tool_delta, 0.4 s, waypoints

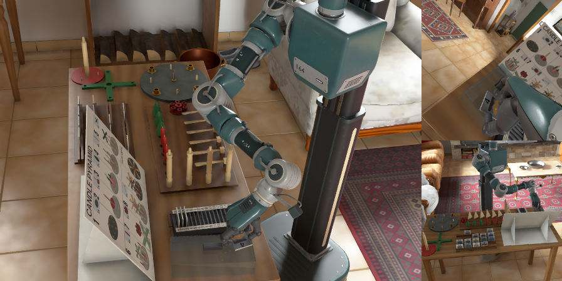R 132 1100 939, -2 100 0, -91 -2 -41, 28, tips 16 17 109, 16 76 110, 7 45 65, -10 42 57, -22 41 52. Base. Camera 1155, 3 63 78, 100 -5 0

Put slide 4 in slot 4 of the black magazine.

R500500489500500500498t500501500i500499499m500500500r499500500l500500500 B500500500
